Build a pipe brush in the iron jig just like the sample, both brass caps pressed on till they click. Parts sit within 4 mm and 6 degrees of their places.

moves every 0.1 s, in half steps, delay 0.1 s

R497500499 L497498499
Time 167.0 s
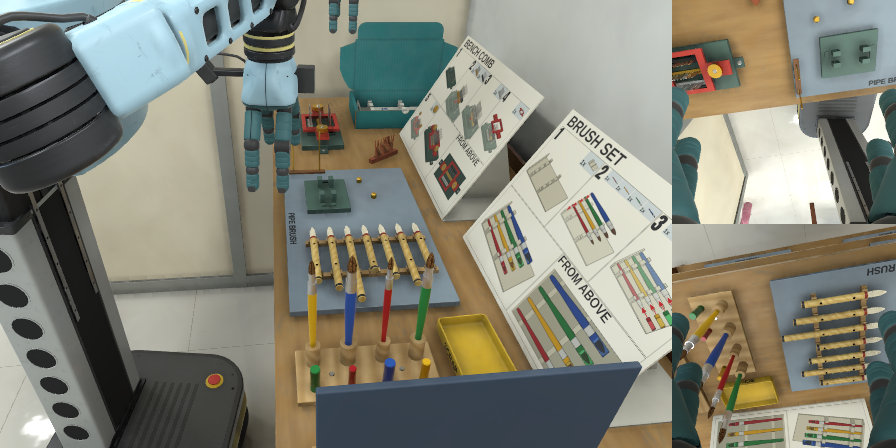C535 R483579401500600500505500600112t519434631i519566631m481566631r481434631e449535333 L507560514500600500495500400112t519566631i519434631m481434631r481566631e441520550

B499497502
B497489506
B494478511
B490468517
B488458523
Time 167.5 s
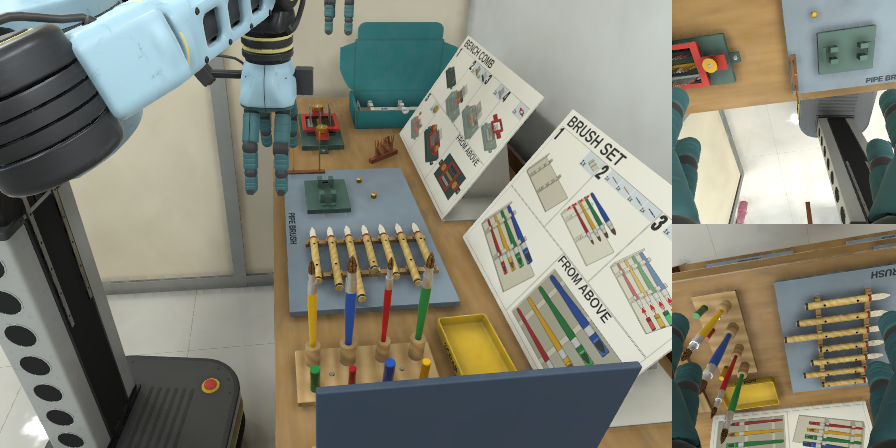C535 R482579398500600499503501600112t519434631i519566631m481566631r481434631e449536329 L503560512500600499497499400112t519566631i519434631m481434631r481566631e437520546

B486450527
B484444530
B483440532
B483437534
B483436535
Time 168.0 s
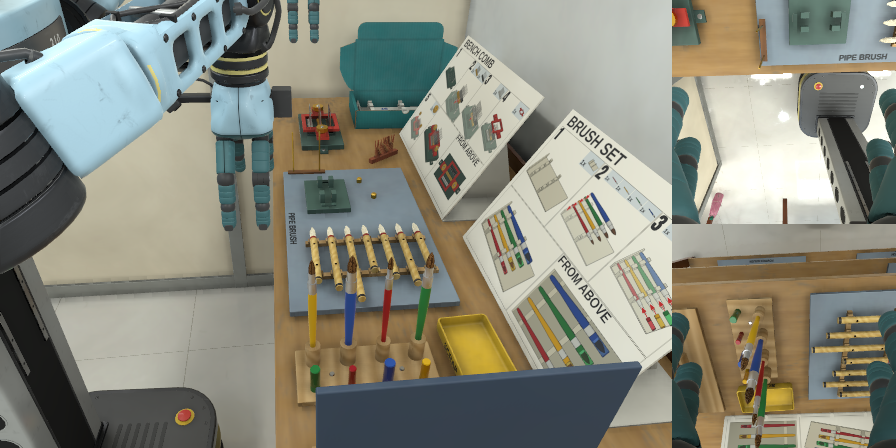C535 R477579378500600500492500600112t519434631i519566631m481566631r481434631e452536309 L486559494500600500508500400112t519566631i519434631m481434631r481566631e418520523

B483437534
B483440532
B485445529
R498498501 B487452526
B489461522
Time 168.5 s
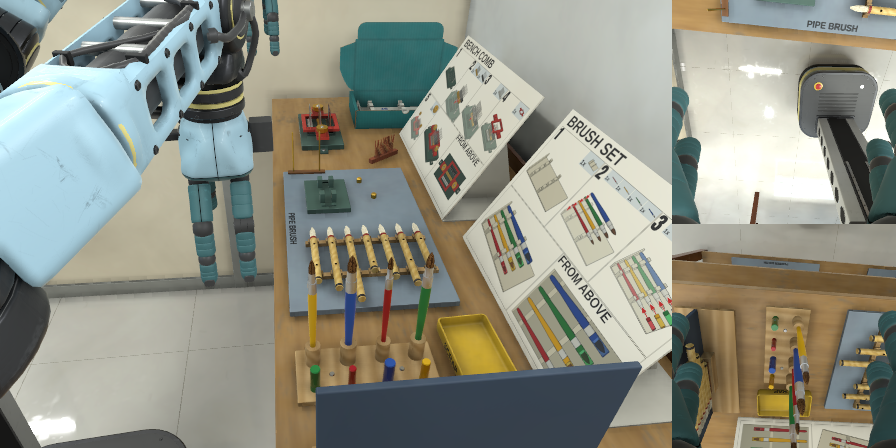C535 R474579356500600500480500598112t519434631i519566631m481566631r481434631e458535285 L469559472500600500520500402112t519566631i519434631m481434631r481566631e398520494

B491470516
B494480511
B497491505
hold
hold
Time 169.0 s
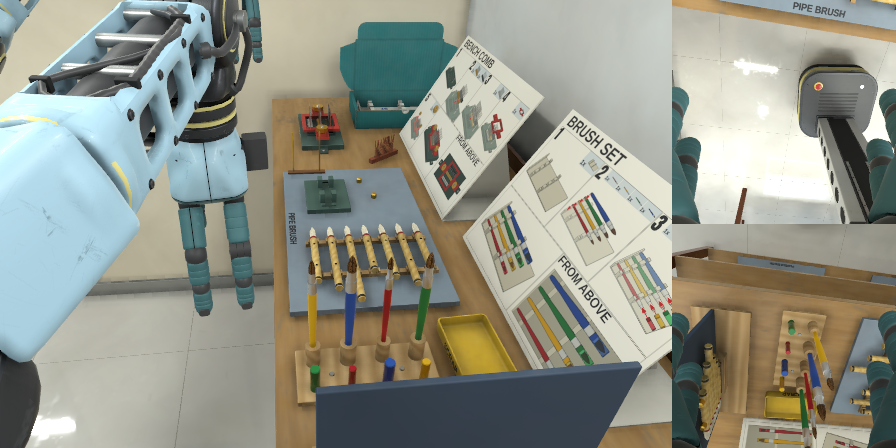C535 R474579349500600500475500597112t519434631i519566631m481566631r481434631e462535275 L464559464500600500525500403112t519566631i519434631m481434631r481566631e390520480

hold
hold
hold
hold
hold
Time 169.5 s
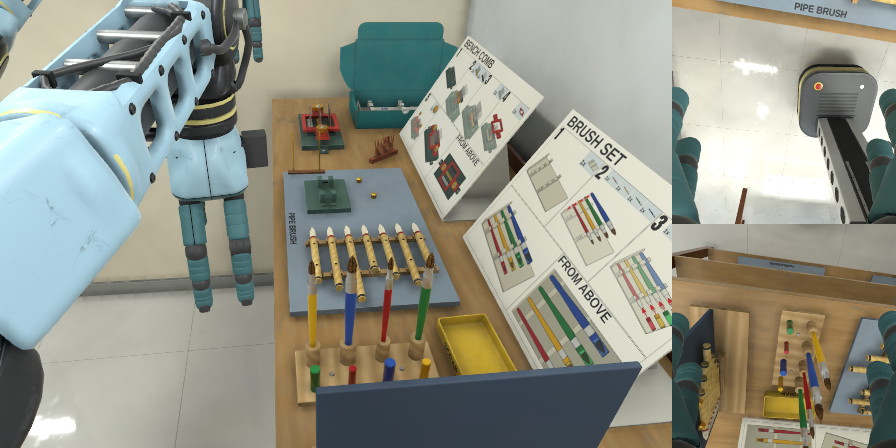C535 R474579349500600500475500597112t519434631i519566631m481566631r481434631e462535275 L464559465500600500525500403112t519566631i519434631m481434631r481566631e390520480

hold
R508496487501504497500 L501500502503514501500t500490500i500510500m500510500r500490500
R518490469503508493500 L507500503508532502500t500488500i500512500m500512500r500488500
R534482439507516488500 L514500507515560505500t500489500i500511500m500511500r500489500
R547478414511522483500 L522500512522586507500t500496500i500507501m500507501r500493501
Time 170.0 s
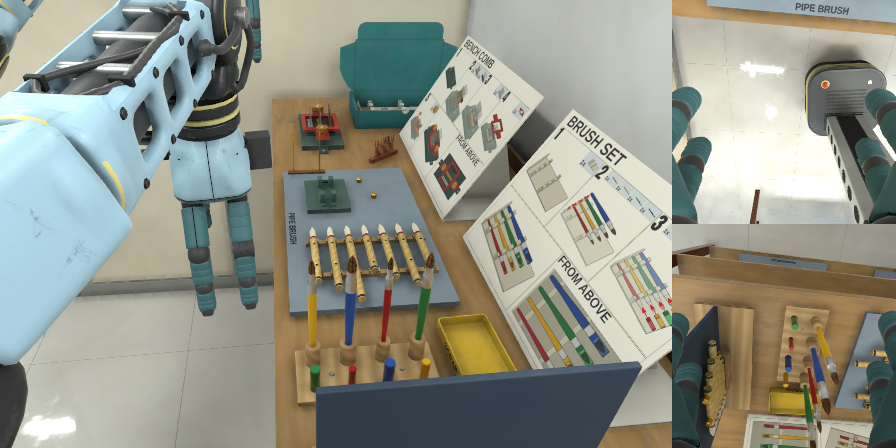C535 R476578347502600501478500598112t519434631i519566631m481566631r481434631e461536273 L465560466499600502514502401096t519556631i519443631m481443631r481557631e391520480

R554474390510528479500 L527502516527606511500t500483501i500526501m500526501r500474501e534490482
R555472373511532476500 L531506518530616516500t500496501i500507501m500507501r500493501e535488480
R546474369509534477500 L529510519529622522500t500485500i500522499m500522499r500478499e536490481
R535478374507532478500 L529512519529622526500t500507499i500489498m500489498r500511498e534496482
R522484399505526482500 L528514520528622532500e533500485
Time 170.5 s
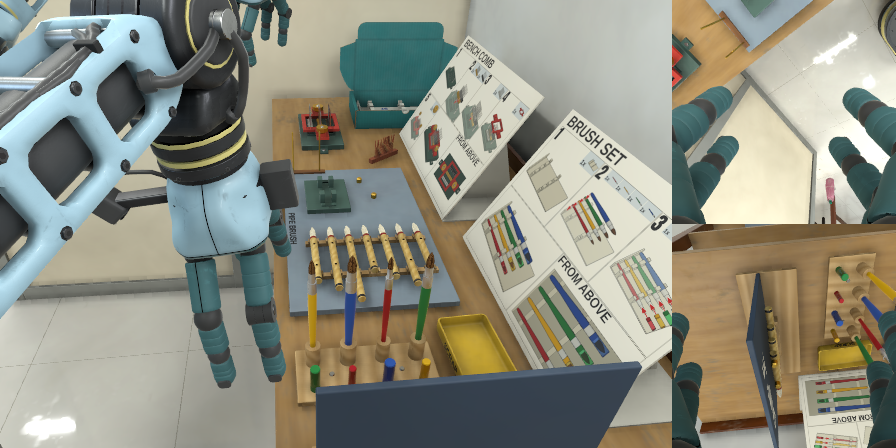C535 R488573324517598507498493600112t519434631i519566631m481566631r481434631e447541256 L471561470498597522440517422062t519541632i519463633m481463633r481537633e397518477

R514488426503520486500 L528518520529622536500t500510499e532502486
R506492458 L528520520527620542500e527502487
R501496480 L526524521530618545500e526502488
L525524520529616548500e522502490
L524526518530616552500e519504492
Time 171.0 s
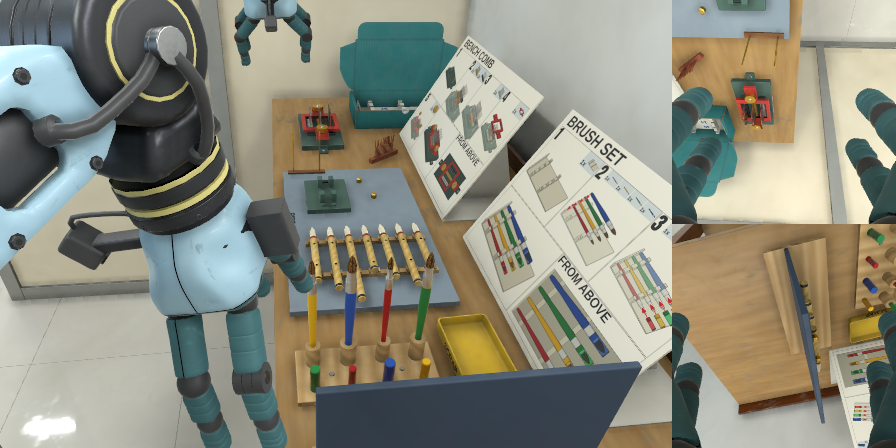C535 R490571311525597507509491599112t519434631i519566631m481566631r481434631e437545248 L477565475500590543400501499087t519552631i519449631m481449631r481551631e403518474

L522528515529614555500e519504492
L520532516530612560500e516506495
L519534514531610561500e514516500
L519536514532608563500e513522506
L516538513534606566500e513524506
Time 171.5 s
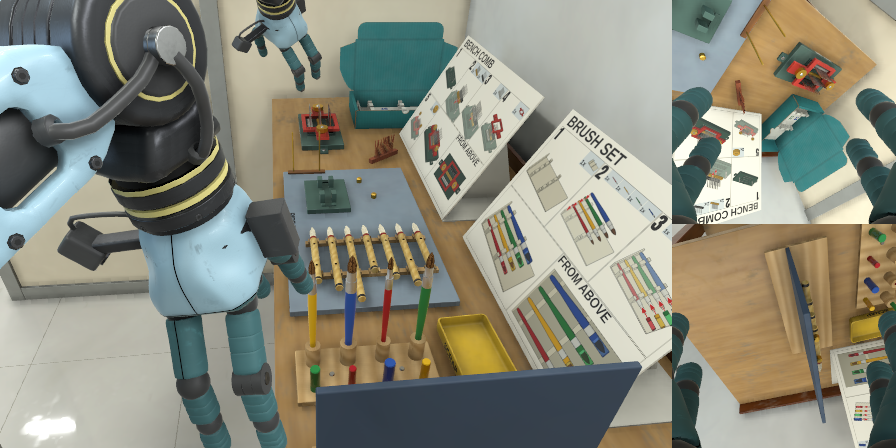C535 R490571311525597506509491599112t519434631i519566631m481566631r481434631e437545248 L482571478507580559439457566087t519552631i519448631m481448631r481552631e406519473

L515540512536604570500e511528509
L512544511537602571500e510534512
L511544509538600573500e509534513
L511546509539598575500e507538514
L508548509543596577500e506536513
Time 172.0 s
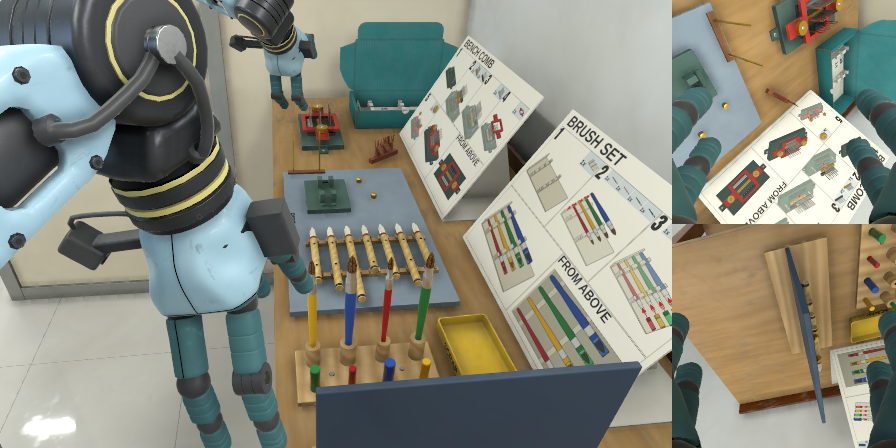C535 R490571311525597506509491599112t519434631i519566631m481566631r481434631e437545248 L486580481518569570524428565087t519552631i519448631m481448631r481552631e408525475

L507552507546594577500e504544517
L504554507546592577500e501544516
L503556505549590578500e498548518
L502558506552588579500e495546518
L501558504552582576500e497542514
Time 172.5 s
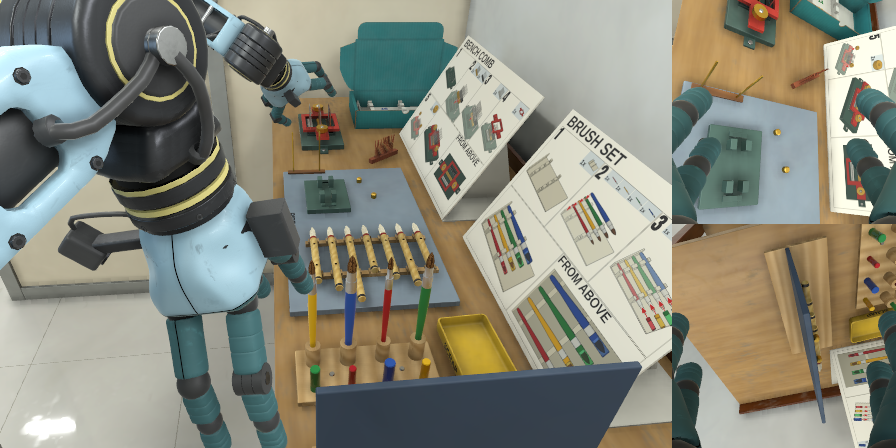C535 R490571311525597506509491599112t519434631i519566631m481566631r481434631e437545248 L488591483531558575586450503087t519552631i519448631m481448631r481552631e409534478

L498554501552576571500
L498544501542560556500
L497534499530544542500
L497518499518526524500
L497508499
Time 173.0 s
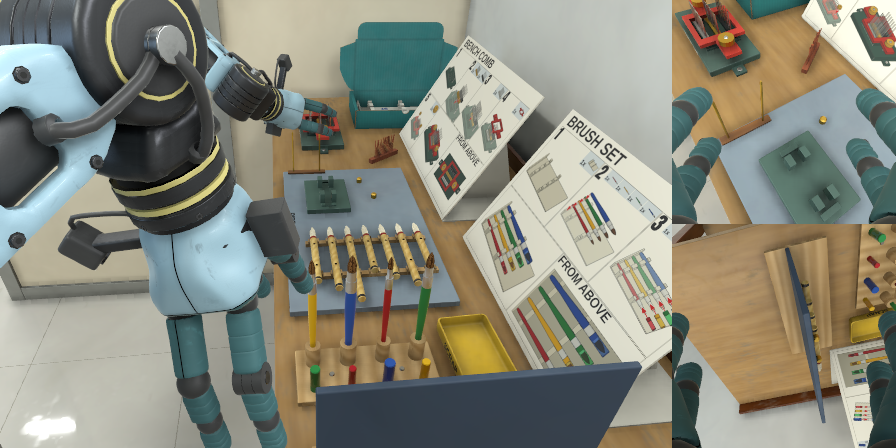C535 R490571311525597506509491599112t519434631i519566631m481566631r481434631e437545248 L489601483543550575588496453087t519552631i519448631m481448631r481552631e408539480

hold
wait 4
R496498501 L496498501
hold
hold
hold
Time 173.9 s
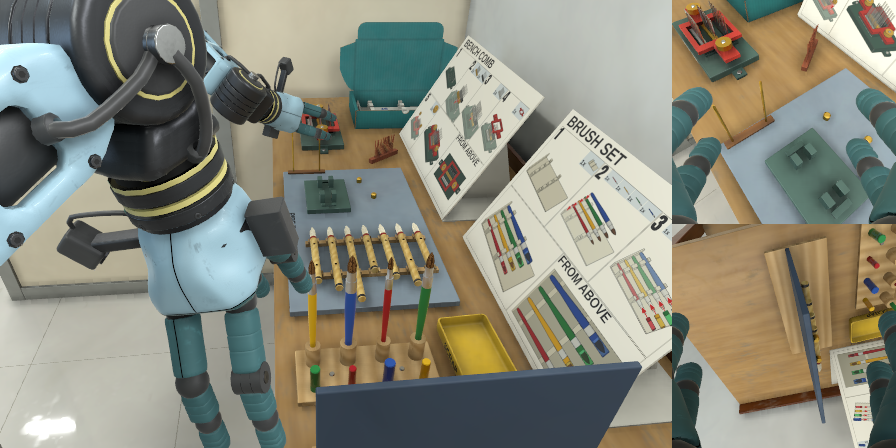C535 R490571311525597506509491599112t519434631i519566631m481566631r481434631e437545248 L489601483544550575586500450087t519552631i519448631m481448631r481552631e408539480

hold
L497508507504494499500
L498520516511484498500e527524490
L498538530521472496500e550546477
L499554542529460493500e568560462
L499566549535452491500e582568443
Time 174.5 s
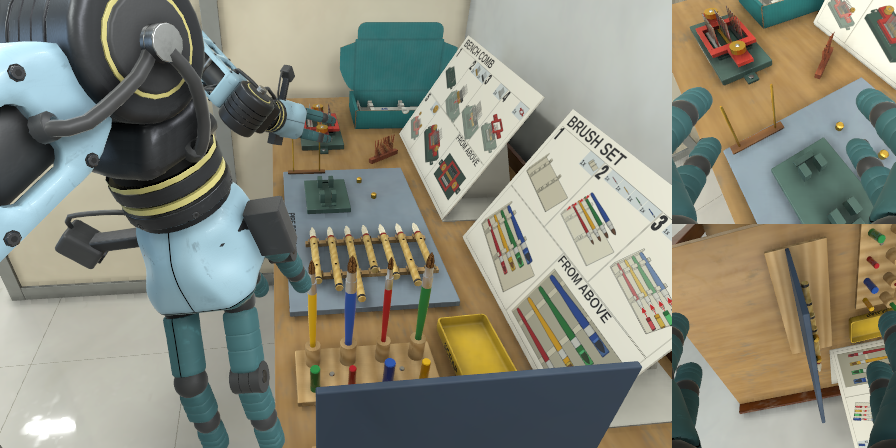C535 R490571311525597506509491599112t519434631i519566631m481566631r481434631e437544248 L488605487536544582591502459087t519552631i519448631m481448631r481552631e412542479

L500572550537448490500
L499572549539448491500
L497568547537450490500
L496556538531460492500
L495540529523470495500
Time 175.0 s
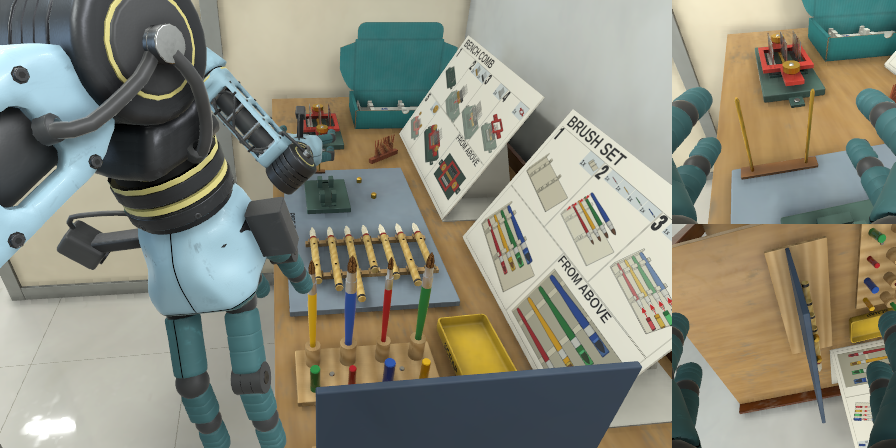C535 R490571311525597506509491599112t519434631i519566631m481566631r481434631e437545248 L488619498504518598600502495087t519552631i519448631m481448631r481552631e428559465

L497522517514484496500
L496510508
hold
L497500502500500500500
hold
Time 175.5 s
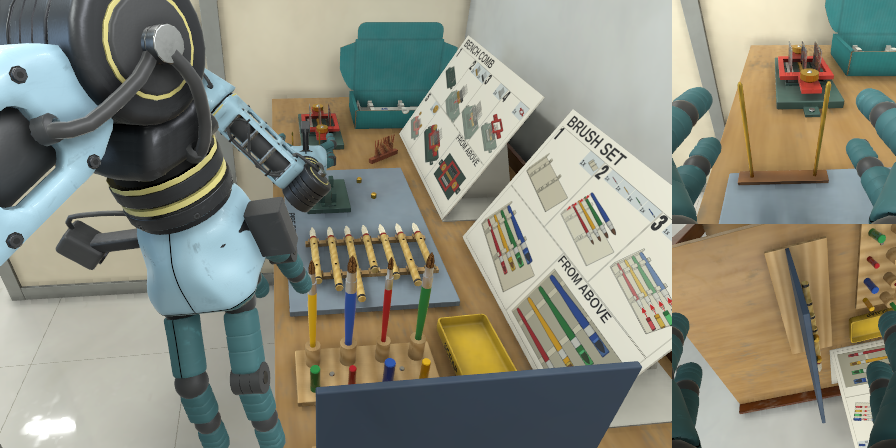C535 R490571311525597506509491599112t519434631i519566631m481566631r481434631e437545248 L488623501494510599600500506087t519552631i519448631m481448631r481552631e432569456

hold
L497500514t500499500i500503500m500503500r500497500
L496502531500498500500t500495500i500509501m500509501r500491501
L493504555500496500500t500499500i500502500m500502500r500498500
L491506570500494500500t500495500i500507500m500507500r500493500e486524504
L491506570t500499500i500499500m500499500r500501500
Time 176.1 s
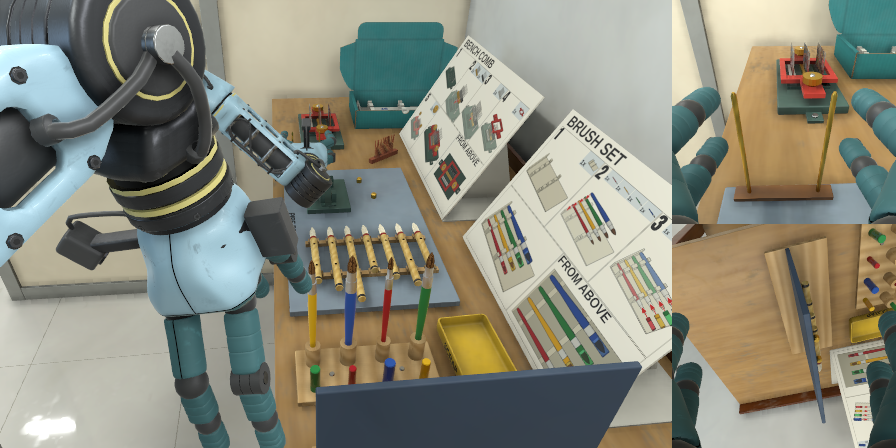C535 R490571311525597506509491599112t519434631i519566631m481566631r481434631e437545248 L487624506493510599600500507080t519549631i519453631m481453632r481547631e431570457

L492506558
L493504536i500497500m500497500r500503500
L495500518499500498500
hold
hold
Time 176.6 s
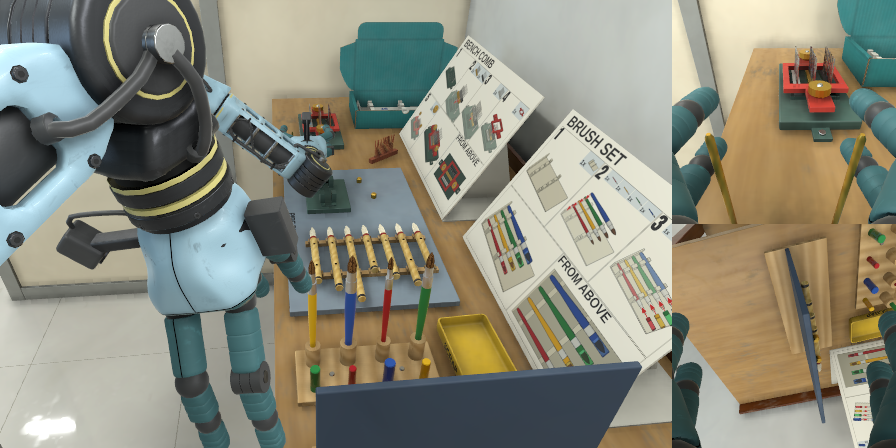C535 R490571311525597506509491599112t519434631i519566631m481566631r481434631e437545248 L486625516491510599600500509079t519548631i519452631m481452631r481548631e429574458

hold
Lt500495500i500505500m500505500r500495500
Lt500489500i500511500m500511500r500489500
Lt500489500i500511500r500489500
Lt500489500i500511500m500511500r500489500
Lt500488500i500511500m500511500r500489500
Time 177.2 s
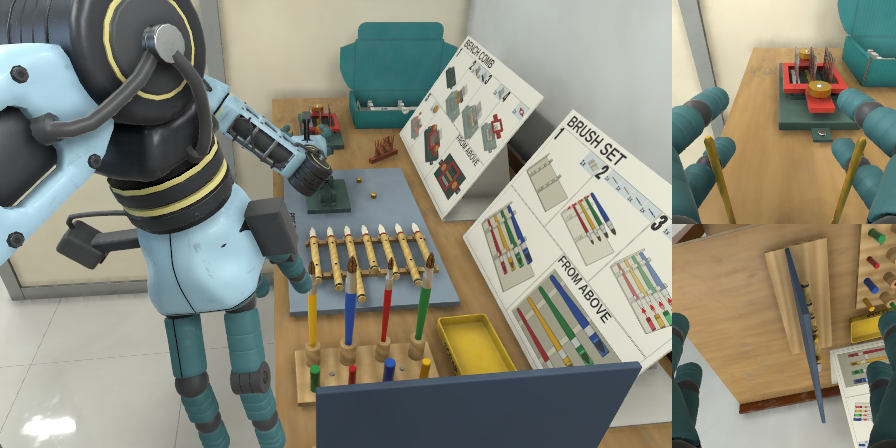C535 R490571311525597506509491599112t519434631i519566631m481566631r481434631e437545248 L486625516491511599600500509062t519539631i519460632m481460632r481540632e429574458

Lt500488500i500512500m500512500r500488500
Lt500487500i500512500m500512500r500488500
Lt500487499i500513499m500513499r500487499
Lt500487499i500513499m500513499r500487499
Lt500494500i500512500m500512500r500488500
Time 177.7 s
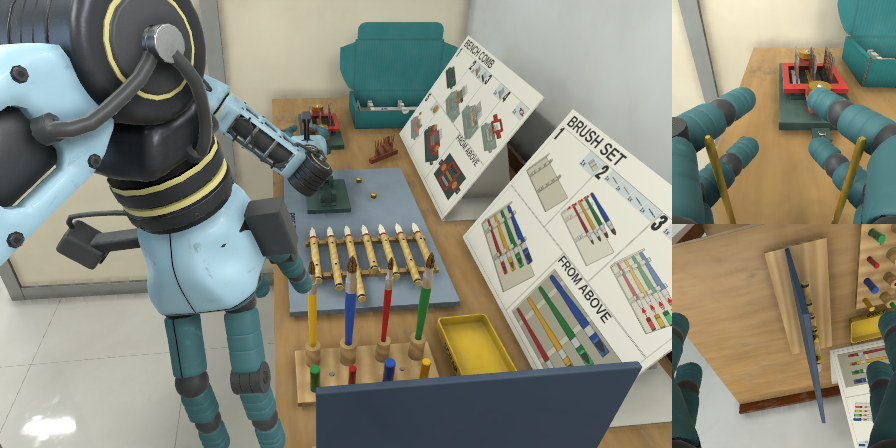C535 R490571311525597506509491599112t519434631i519566631m481566631r481434631e437545248 L486625516491511599600500509027t519520631i519477632m481477632r481523632e429574458

Lt500496500i500505500m500505500r500495500
Lt500499500i500501500m500501500r500499500
Lt500495498i500504498m500504498r500496498
Lt500493497i500510496m500509496r500491496
Lt500492497i500512495m500511495r500489495
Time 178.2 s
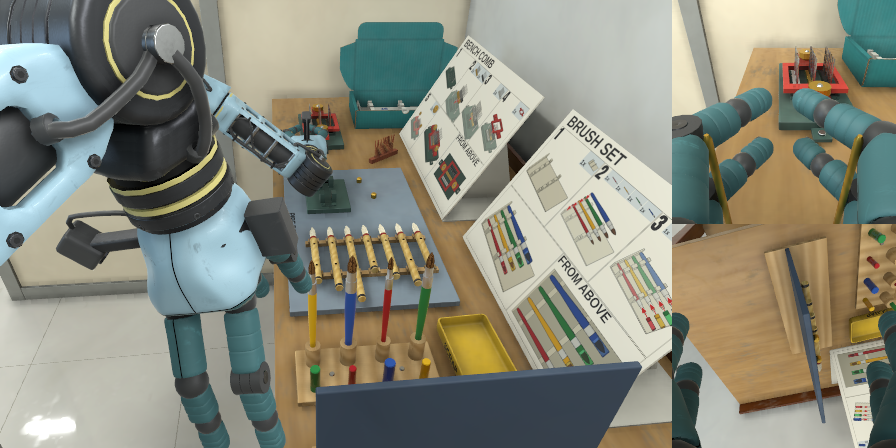C535 R490571311525597506509491599112t519434631i519566631m481566631r481434631e437545248 L486625516491511599600500509010t519512630i519486631m481486631r481513631e429574458

Lr500492497
L497496499i500506498m500506498r500496499
L499480498t500497499m500504499
L501462494500502500500r500497499
L507456486500516500500
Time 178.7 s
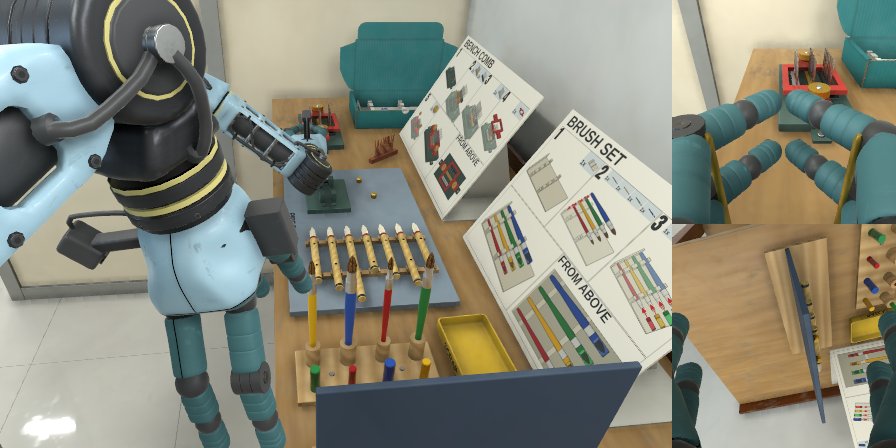C535 R490571311525597506509491599112t519434631i519566631m481566631r481434631e437545248 L487623516491511599600500509002t519509629i519491628m481491628r481509628e429573458

L512460475498534501500
L519466464497550502500e459450565
L525470455497560502500e446458567
L531474446497566502500e446470560
L535476441497568502500e449472550
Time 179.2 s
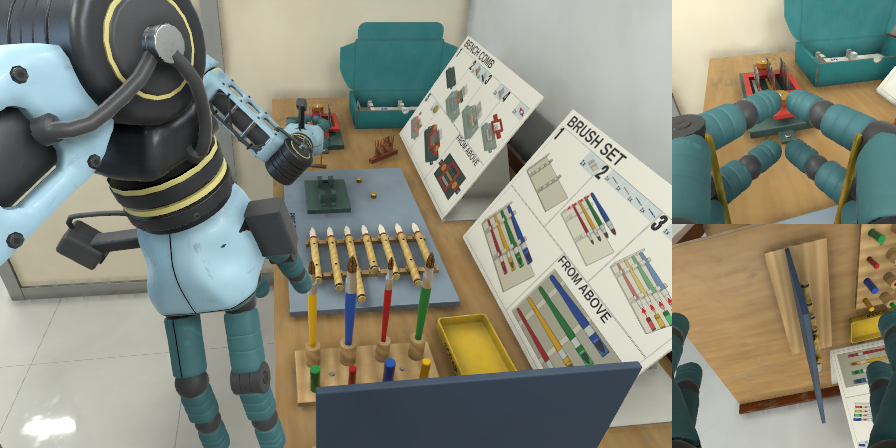C535 R490571311525597506509491599112t519434631i519566631m481566631r481434631e437545248 L491616509520513597598501480002t519509629i519491628m481491628r481509628e423563470

L533482445497568502500e443474547
L530490451498570504500e437484546
L530494454497570502500e435490543
L530498451497570502500e434498538
L532498450495570503500e438498533
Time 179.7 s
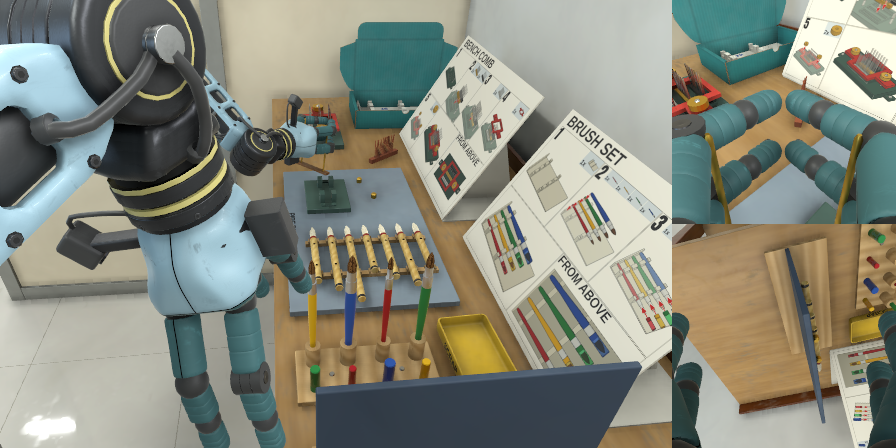C535 R490571311525597506509491599112t519434631i519566631m481566631r481434631e437545248 L499613498563516576577502436002t519509629i519491628m481491628r481509628e411558480

L534498449498570504500
L534500449498572504500
L535498451497572502500e454506518
L531500456495570503500
L525502465498564504500
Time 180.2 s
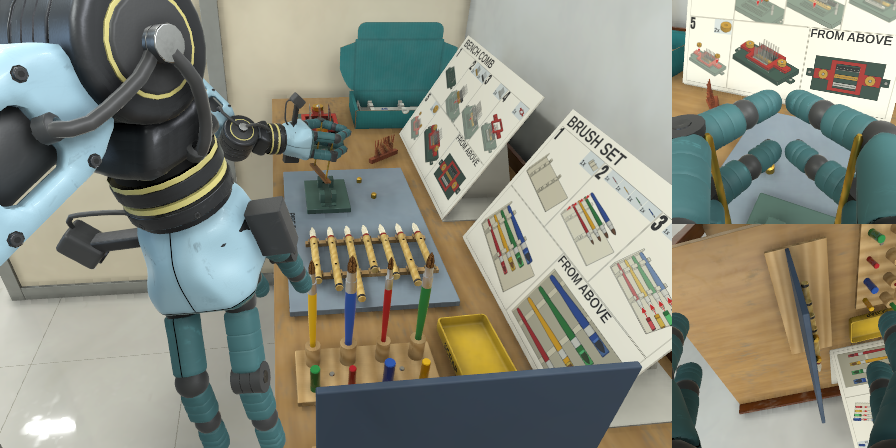C535 R490571311525597506509491599112t519434631i519566631m481566631r481434631e437545248 L508613486591518537537501407002t519509629i519491628m481491628r481509628e400557486

L517510472498548504500
L512518478499530503500
L507514488499514503500
L503508493
hold
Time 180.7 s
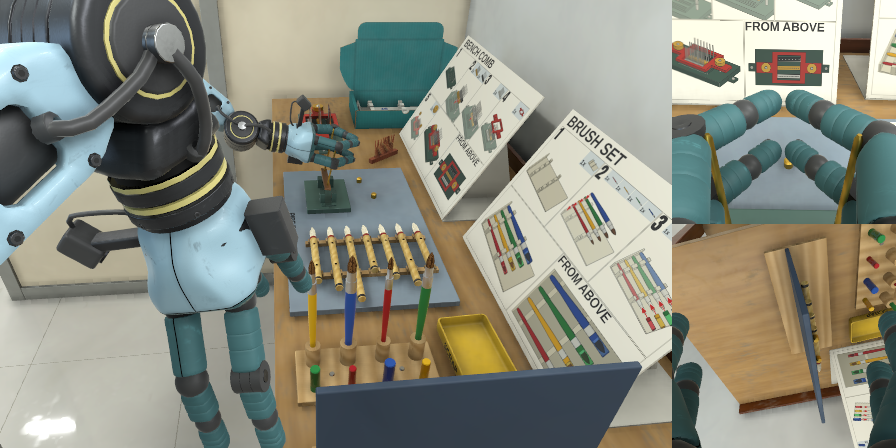C535 R490571311525597506509491599112t519434631i519566631m481566631r481434631e437545248 L512615481597521511512500401002t519509629i519491628m481491628r481509628e397559487

hold
hold
L499508498501502502500t500496498
L501518497499502503500
L503518498
L507512500
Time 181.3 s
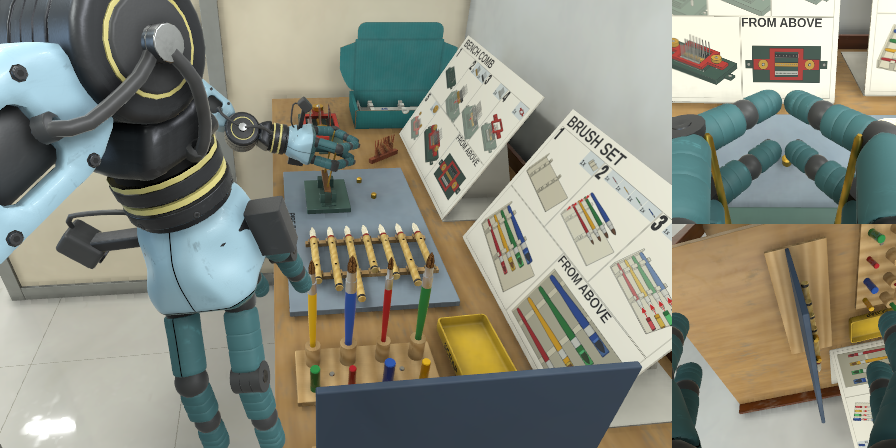C535 R490571311525597506509491599112t519434631i519566631m481566631r481434631e437545248 L512617480597522510510500401000t519507628i519491628m481491628r481509628e397560486

hold
L503500501501500494500
L496496501503500483500
L487494499504500473500
L480500499501500468500
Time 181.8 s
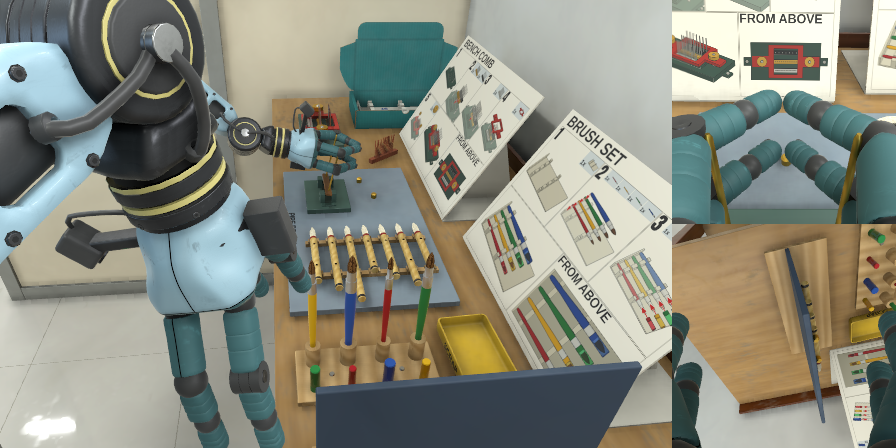C535 R490571311525597506509491599112t519434631i519566631m481566631r481434631e437545248 L513618480598519510510500401000t519507627i519491628m481491628r481509628e399561486

L476504499496500469500
L481510500492500477500
L487514502491500487500
L492512505
L494508506
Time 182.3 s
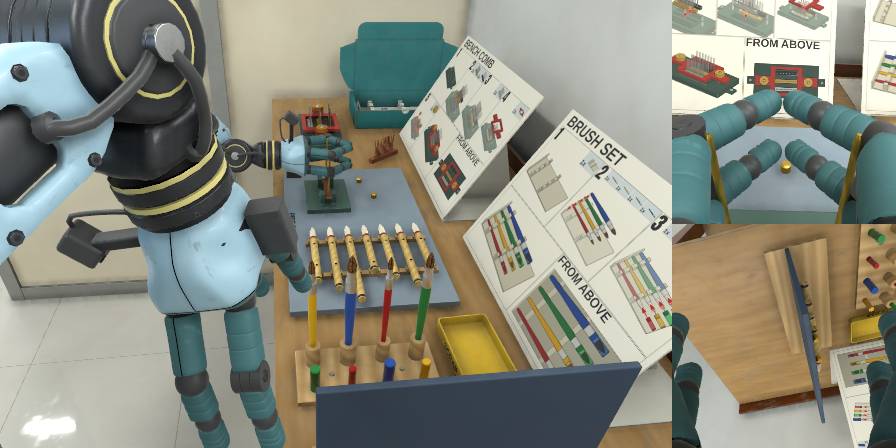C535 R490571311525597506509491599112t519434631i519566631m481566631r481434631e437545248 L509619481599503511511496401000t519507627i519491628m481491628r481509628e398566485

L496502508
L496502508502500499500
L497502502506500501500
L499506498510500501500
L498508494510500501500
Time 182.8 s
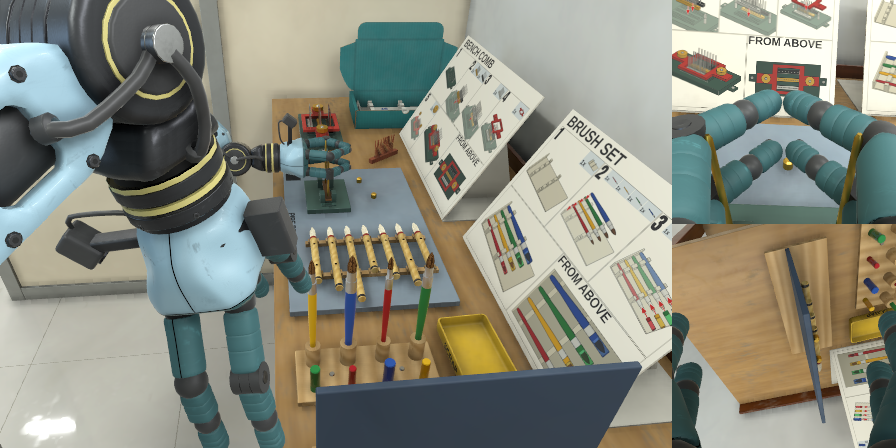C535 R490571311525597506509491599112t519434631i519566631m481566631r481434631e437545248 L509620482599502510511495401000t519507627i519491628m481492628r481509628e398567485

L499508491
L498504494506500501500
hold
hold
hold
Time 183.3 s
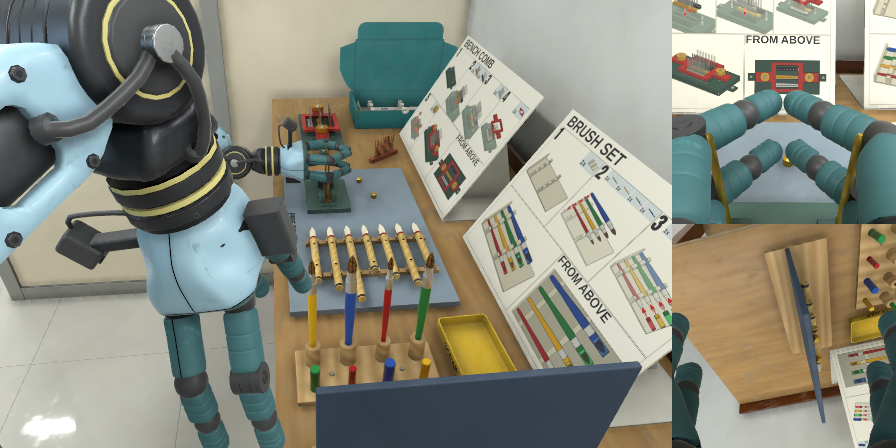C535 R490571311525597506509491599112t519434631i519566631m481566631r481434631e437545248 L509621480599502511511500401000t519507627i519491628m481491628r481509628e399568484

Lt500498500m500503500r500496499
hold
Lt500499500i500502500m500502500r500498500
Lt500499499i500501500m500501499r500501500
Lt500501499i500498500m500499499r500502500
Lt500503500i500496500m500497500r500504500
Lm500497500
hold
Lt500501500
